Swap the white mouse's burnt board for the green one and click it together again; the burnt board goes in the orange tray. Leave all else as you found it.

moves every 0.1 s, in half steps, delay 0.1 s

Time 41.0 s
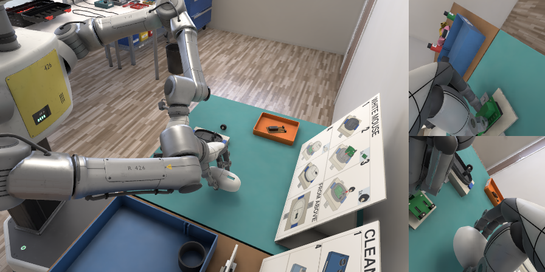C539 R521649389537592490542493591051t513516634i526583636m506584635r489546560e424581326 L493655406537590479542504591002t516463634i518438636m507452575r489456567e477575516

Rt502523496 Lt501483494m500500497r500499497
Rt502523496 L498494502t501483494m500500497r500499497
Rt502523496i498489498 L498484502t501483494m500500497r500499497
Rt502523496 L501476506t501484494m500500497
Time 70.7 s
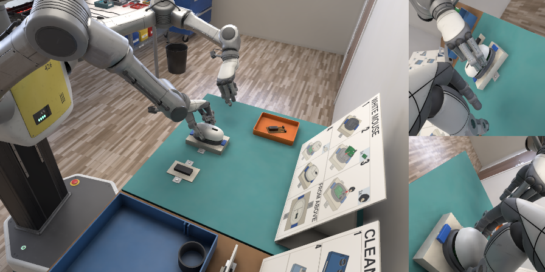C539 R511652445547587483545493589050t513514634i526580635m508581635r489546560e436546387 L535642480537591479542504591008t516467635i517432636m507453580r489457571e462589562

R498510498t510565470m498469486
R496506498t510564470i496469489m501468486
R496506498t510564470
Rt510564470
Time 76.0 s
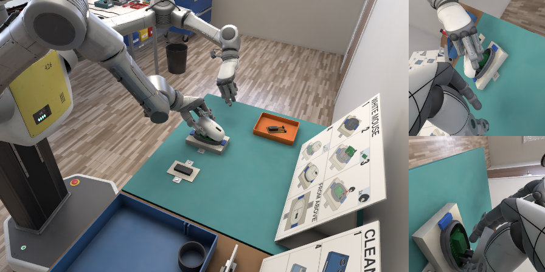C539 R511648443563572470537506593041t514521634i525569633m505587636r489546560e434543391 L535642480537591479542504591008t516467635i517432636m507453580r489457571e462589562

hold
hold
Rt501508501i500506500m501492499
Rt502513501i499506500m502489498
Ri498512502
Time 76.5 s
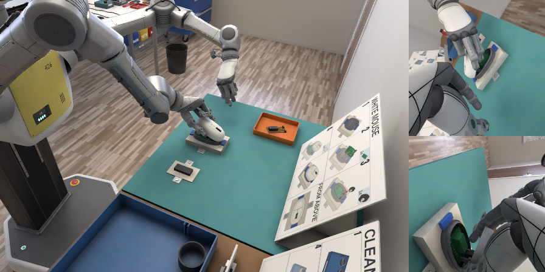C539 R511648443563572470537506593042t514520634i525570633m506587636r489546560e434543391 L535642480537591479542504591008t516467635i517432636m507453580r489457571e462589562

Rt504521498i497512502
Rt505527494i496512501
Ri496512500m500488498
Rt504521494i497512500
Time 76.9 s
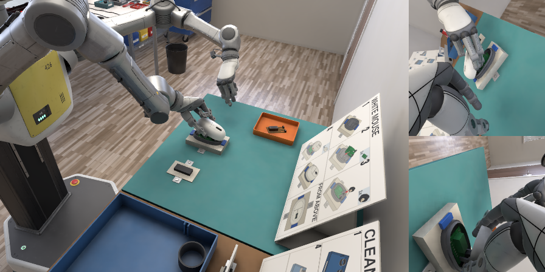C539 R511648443563572470537506593048t514524636i522585635m507591637r489546560e434543391 L535642480537591479542504591008t516467635i517432636m507453580r489457571e462589562

Rt504518494i500512499m501485498
Rt503515494i504512499m501485498
hold
hold
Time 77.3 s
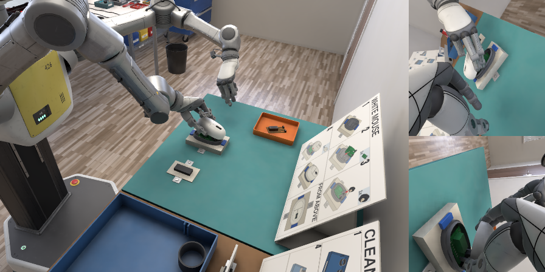C539 R511648443563572470537506593053t515528634i522600635m508596637r489546560e434543391 L535642480537591479542504591008t516467635i517432636m507453580r489457571e462589562

hold
R493500493506496497500
R491502487513494495500
R494504485
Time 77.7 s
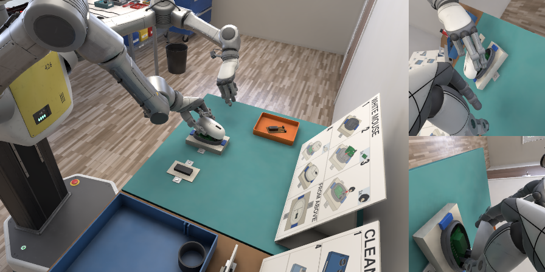C539 R511648443564572472536504593056t515528633i525605634m509595637r489546560e435544388 L535642480537591479542504591008t516467635i517432636m507453580r489457571e462589562

R495506489502498498500
R494506499
R496504502502500500500
R498502500505500507500
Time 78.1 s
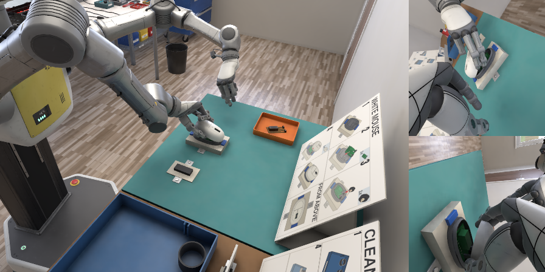C539 R510650441566572476534500594056t515528633i525605634m509595637r489546560e436547381 L535642480537591479542504591008t516467635i517432636m507453580r489457571e462589562

R498502496507500513500
R498500496510500519500
R498498498511500523500
R498500498513500524500
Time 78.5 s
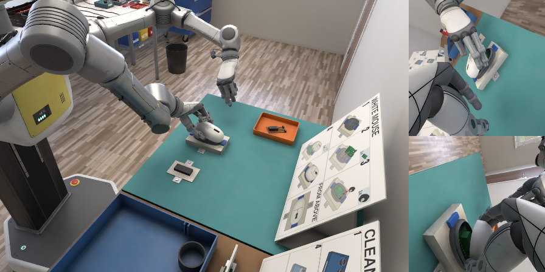C539 R510651441559578480535498594056t515528633i525605634m508596637r489546560e437549376 L535642480537591479542504591008t516467635i517432636m507453580r489457571e462589562

R500500498513500524500
R500500498512498521500
R498498498508498517500
R498500498505500509500
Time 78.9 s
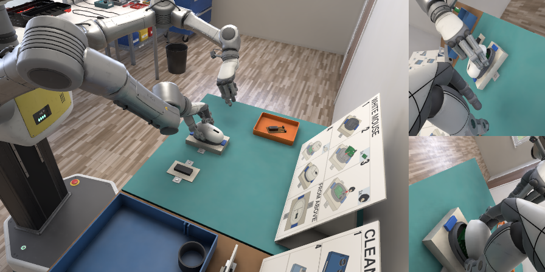C539 R510652441544589487535496594056t515528633i525605634m508595637r489546560e438554369 L535642480537591479542504591008t516467635i517432636m507453580r489457571e462589562

hold
hold
hold
R496502500502500504500
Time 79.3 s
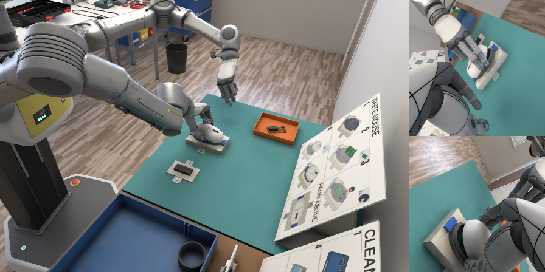C539 R510652441540591489535496594056t515528633i525605634m508595637r489546560e438555367 L535642480537591479542504591008t516467635i517432636m507453580r489457571e462589562

R496504500503500506500
R498506498503500506500
R498504498504500504500
R498504500504500504500
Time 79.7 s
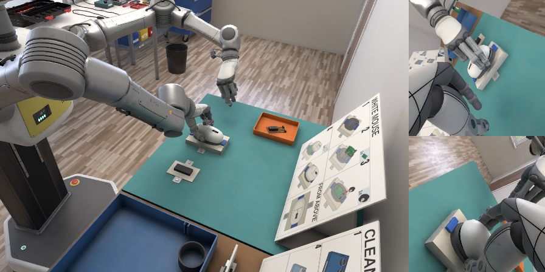C539 R510653441537592491535496594056t515528633i525605634m508596637r489546560e439557366 L535642480537591479542504591008t516467635i517432636m507453580r489457571e462589562

R498502500504500504500
hold
R496500498
hold
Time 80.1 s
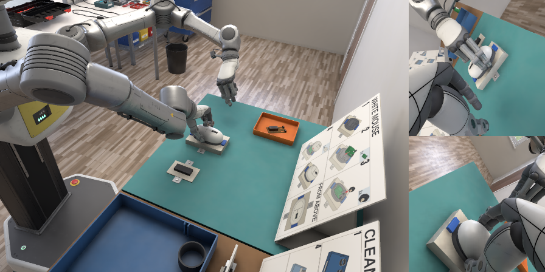C539 R510654441535594492535495594056t515528633i525605634m508595637r489546560e439559365 L535642480537591479542504591008t516467635i517432636m507453580r489457571e462589562

hold
Rt499492500i500497501m500507500
Rt496477500m500512500
Rt497479500m500512500
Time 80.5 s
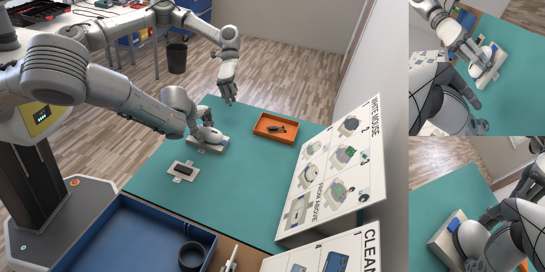C539 R510654441535594493535495594057t515527633i525604635m508596637r489546560e439559365 L535642480537591479542504591008t516467635i517432636m507453580r489457571e462589562

Rt497483500m499507499
Rt499495500m499499498
Rt500500501m499497499
Rt500503501m499496499
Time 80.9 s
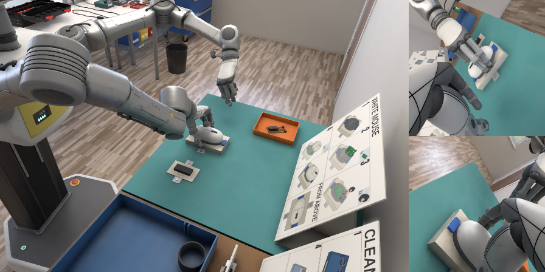C539 R510654441534594492535495594084t511504633i525602635m508607636r489546560e439559365 L535642480537591479542504591008t516467635i517432636m507453580r489457571e462589562

hold
Rt500501500
hold
hold
R502494502500502504500
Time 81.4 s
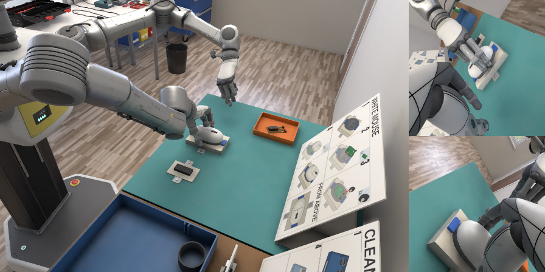C539 R510654441534594492535495594079t511507634i525602635m507603635r489546560e439559365 L535642480537591479542504591008t516467635i517432636m507453580r489457571e462589562

R507490505501506506500
R507488507501506508500
R507486505501506508500
R507486505501506508500
